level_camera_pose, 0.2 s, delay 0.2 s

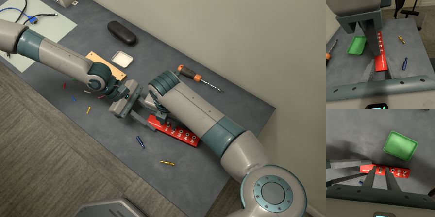R -23 797 306, 0 100 0, 89 0 -45, 34. L -73 817 322, 63 71 -32, -45 0 -89, 40. Camera 838, -5 91 42, 100 5 0
R494699326500600500589500455034 L482704330563571468455500411040

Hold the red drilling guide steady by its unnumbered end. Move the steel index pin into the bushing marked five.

R494699326500600500589500455000 L482705330563571468455500411029
